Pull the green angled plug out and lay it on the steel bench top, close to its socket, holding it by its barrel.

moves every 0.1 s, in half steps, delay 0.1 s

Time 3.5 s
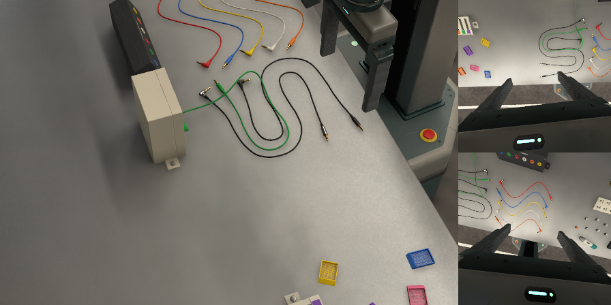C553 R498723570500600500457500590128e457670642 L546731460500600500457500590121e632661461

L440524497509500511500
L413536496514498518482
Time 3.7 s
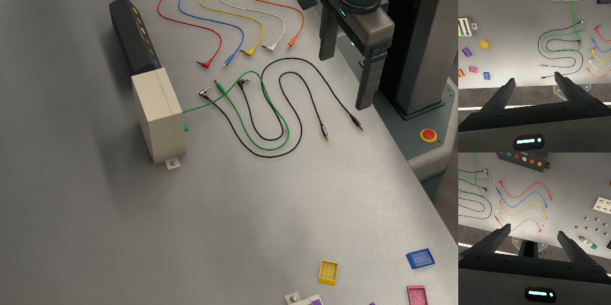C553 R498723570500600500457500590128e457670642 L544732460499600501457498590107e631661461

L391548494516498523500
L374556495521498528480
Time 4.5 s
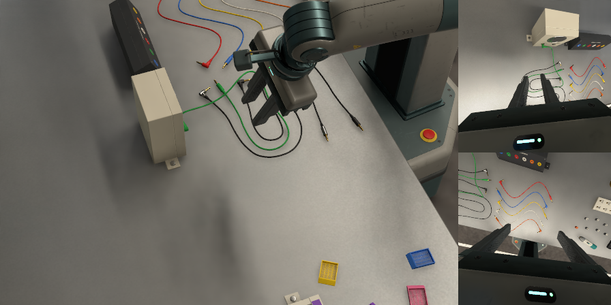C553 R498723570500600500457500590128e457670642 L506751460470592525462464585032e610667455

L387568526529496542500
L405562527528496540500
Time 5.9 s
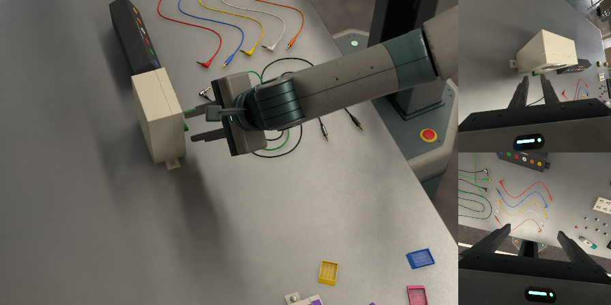C553 R498723570500600500457500590128e457670642 L482768467446573542474438574032e596685451

L502496504
L502494506
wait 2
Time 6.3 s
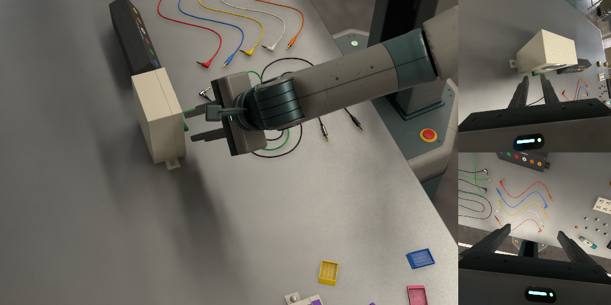C553 R498723570500600500457500590128e457670642 L482768467446573542474438574032e596685451

hold
hold
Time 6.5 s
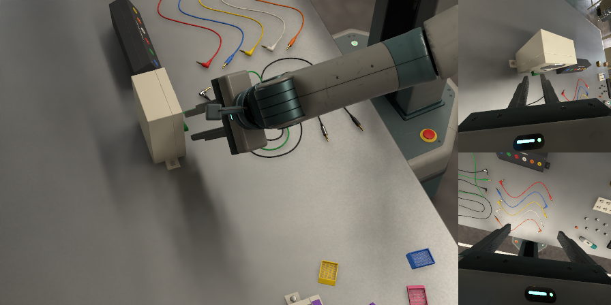C553 R498723570500600500457500590128e457670642 L482768467446573542474438574032e596685451

L494508507
L487518510e469498504
L482524514e459494506
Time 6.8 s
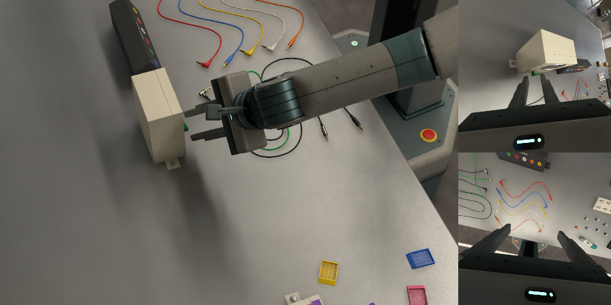C553 R498723570500600500457500590128e457670642 L481768467446573542474438574032e596685451

L482524514e457492507
hold
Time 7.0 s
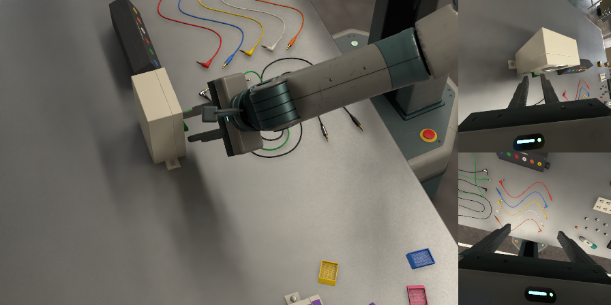C553 R498723570500600500457500590128e457670642 L480771468446573542474438574032e593684452

L496508506
L499500503500498500500
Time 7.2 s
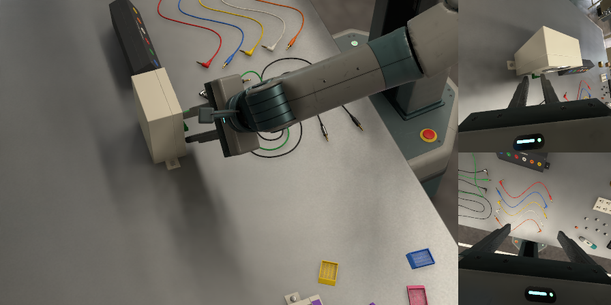C553 R498723570500600500457500590128e457670642 L479772469446573542474438574032e591684452

L501498502500498500468
hold
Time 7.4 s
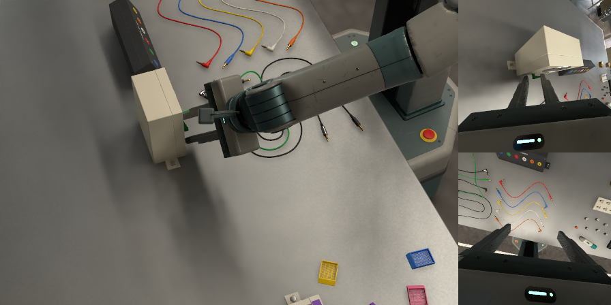C553 R498723570500600500457500590128e457670642 L479772469446573541474438574032e590684452

L502498504
hold
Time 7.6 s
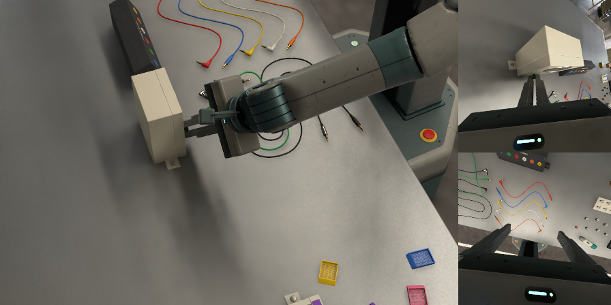C553 R498723570500600500457500590128e457670642 L479772469446573541474438574007e590683452

hold
hold
L505496507
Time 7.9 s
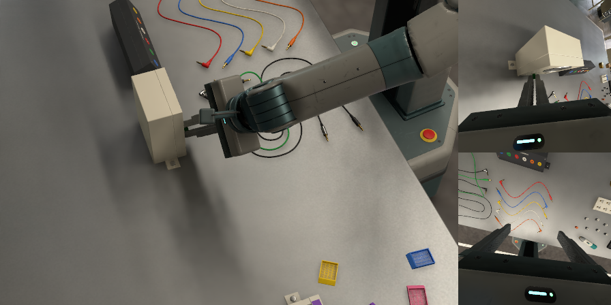C553 R498723570500600500457500590128e457670642 L479772469445573541473438574007e591683452

L510496509
L518496512
L528496514
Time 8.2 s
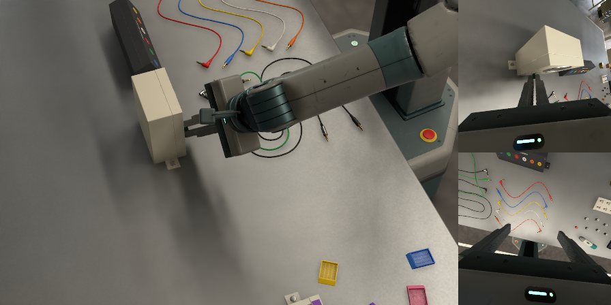C553 R498723570500600500457500590128e457670642 L479773469445573541473438574007e591683452

L536496517
L539496520
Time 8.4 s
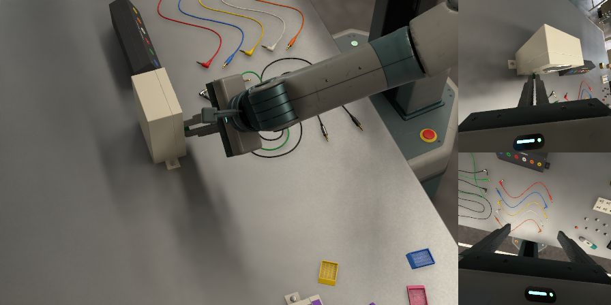C553 R498724570500600500457500590128e457670642 L479773469445573540473439574007e592683452

L528496514
hold
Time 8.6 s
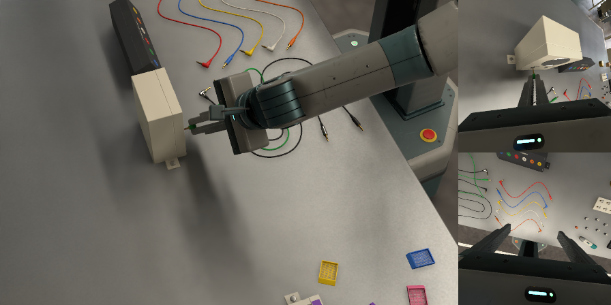C553 R498723570500600500457500590128e457670642 L483772471445573541473438574007e595682452

hold
hold
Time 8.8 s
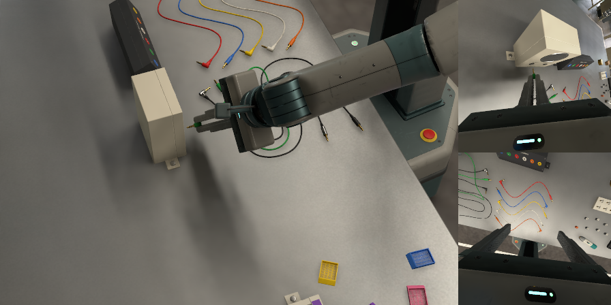C553 R499723570500600500457500590128e457670642 L485772471445573541474438574007e597683452

hold
hold
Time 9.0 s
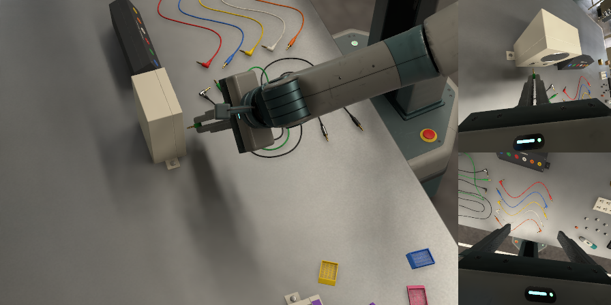C553 R498723570500600500457500590128e457670642 L485772471446573541474438574007e596683452

hold
hold
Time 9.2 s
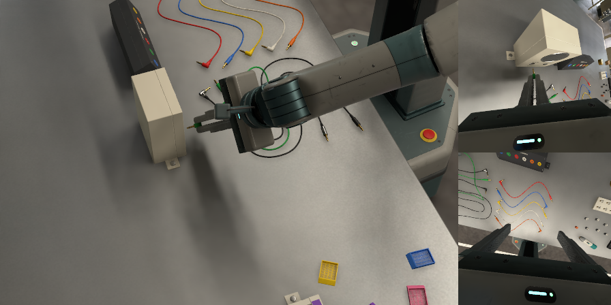C553 R498723570500600500457500590128e457670642 L485772471445573541474438574007e597683452

L504502505508492494500
L507506506515484489500
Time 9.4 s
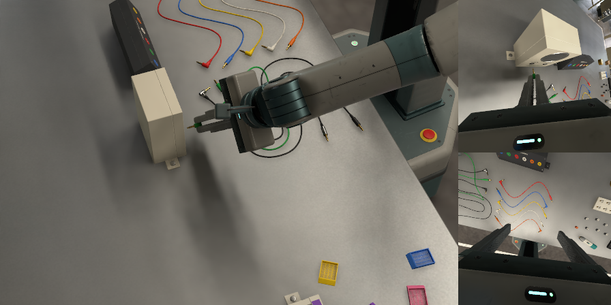C553 R498723570500600500457500590128e457670642 L485772471445573541473438574007e597683452

L508512509522478484500
L508514509524474481500
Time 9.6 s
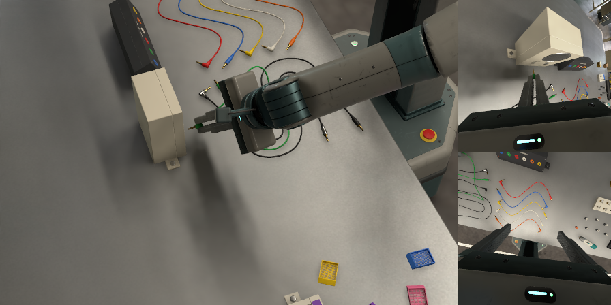C553 R498723570500600500457500590128e457670642 L485773471446573542468436570007e596683452

L506514508526472480500
L505514507526472480500
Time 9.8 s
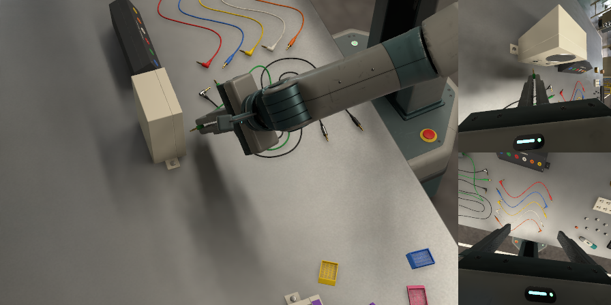C553 R498723570500600500457500590128e457670642 L486774472447573543460433563007e596683452

L502510506522476484500
L502508506516480487500
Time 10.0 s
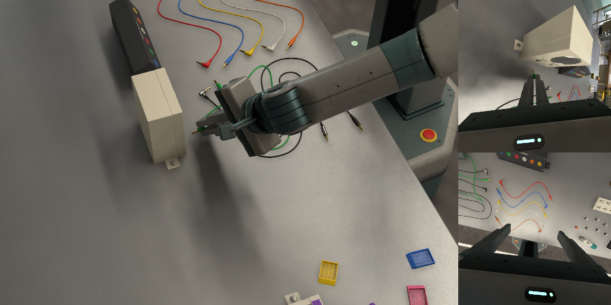C553 R498723570500600500457500590128e457670642 L486776472447572544452431554007e595683452

L501504506509488492500
L502502504505494496500
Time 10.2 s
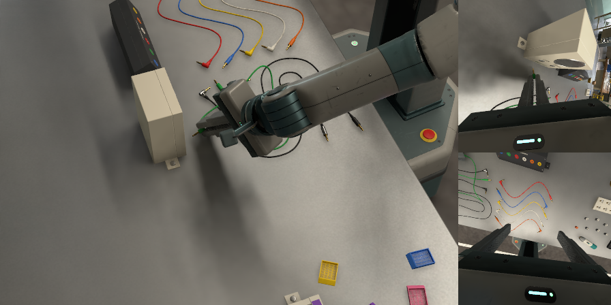C553 R498723570500600500457500590128e457670642 L486777473447572545446431548007e594683452

hold
hold
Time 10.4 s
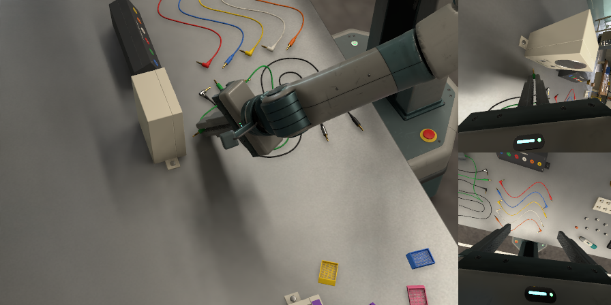C553 R498723570500600500457500590128e457670642 L486777473447572545445431547007e594683452

hold
L502494504500500500510
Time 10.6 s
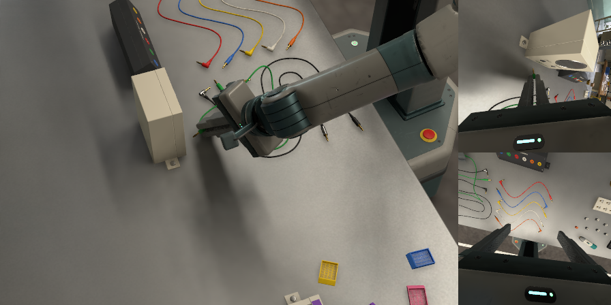C553 R498723570500600500457500590128e457670642 L486777473447572545445431547007e594683452

L501490502500500500515
L506490498
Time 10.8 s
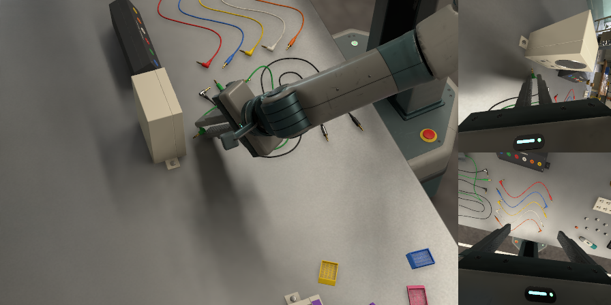C553 R498723570500600500457500590128e457670642 L486776473447572545446430547021e594683452

L514490492499500498515
L524482481
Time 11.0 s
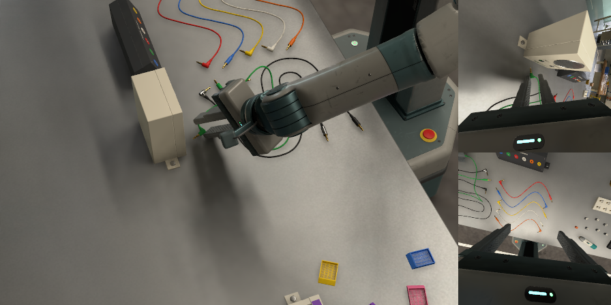C553 R498723570500600500457500590128e457670642 L485775473447571546446430546033e594683452

L541478468499500498531
L554452458
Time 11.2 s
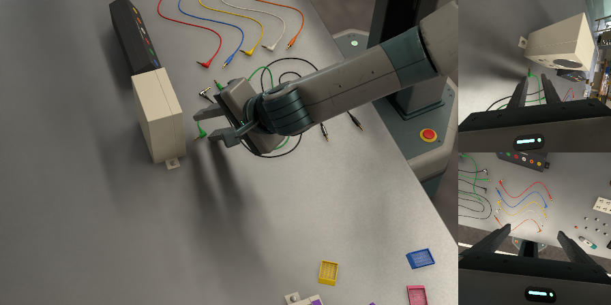C553 R498723570500600500457500590128e457670642 L487774472447572545446430547049e595682452

L572442443499500498537e570480501
L571412442e576470505
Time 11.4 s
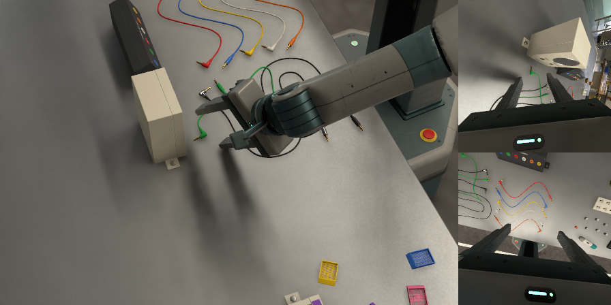C553 R498724570500600500457500590128e457670642 L491771468447572546445430547080e599682452

L568400445500500500532e579476506
L556404457e565486505
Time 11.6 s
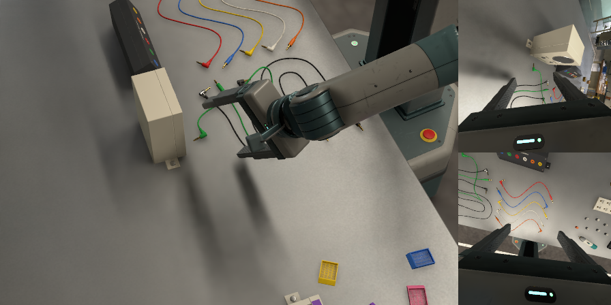C553 R499723569500600500457500590128e457670642 L499762462447572545445430546128e610678452

L543422469499500498500
L527450482
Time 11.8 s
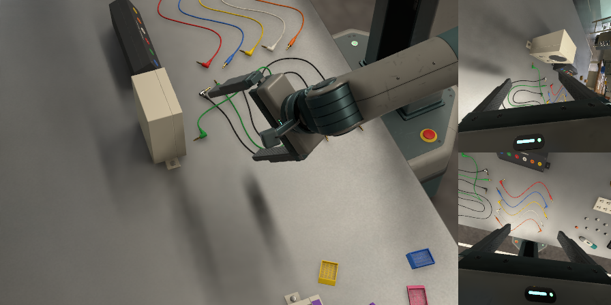C553 R498723570500600500457500590128e457670642 L502755459447572545445430546128e615678452

L514472492
hold
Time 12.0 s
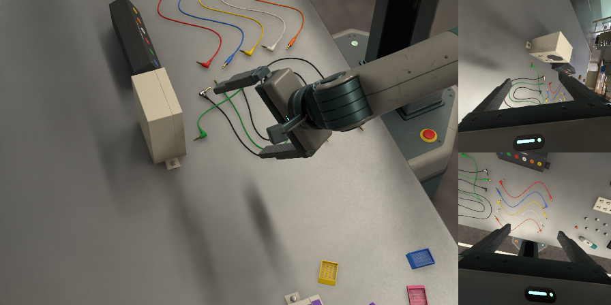C553 R498723570500600500457500590128e457670642 L504753458447572545445431547128e616677452

L503494501
hold
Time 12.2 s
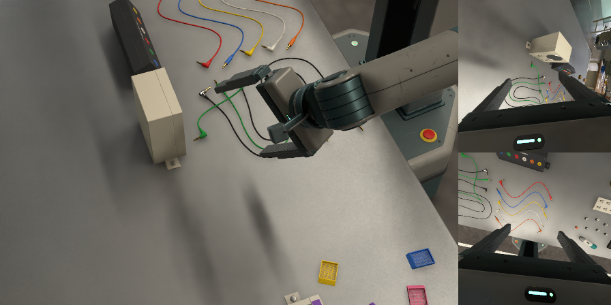C553 R498723570500600500457500590128e457670642 L504752457448572545445431547128e616677453

hold
hold
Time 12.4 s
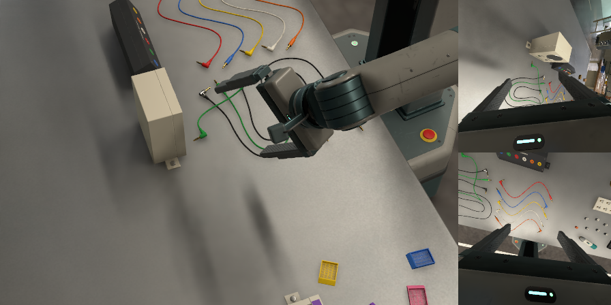C553 R498723570500600500457500590128e457670642 L504752457448572545445431547128e617677453

hold
hold
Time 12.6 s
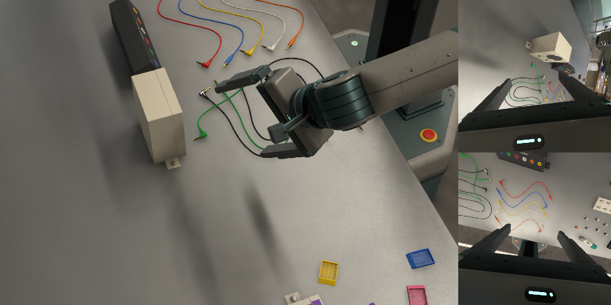C553 R498723570500600500457500590128e457670642 L504752457448572545445431547128e617677453

hold
hold
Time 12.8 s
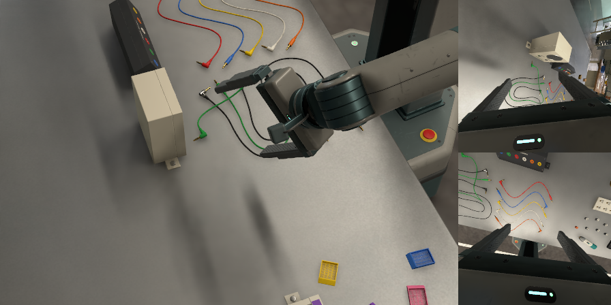C553 R498723570500600500457500590128e457670642 L504752457448572545445431547128e616677453

done
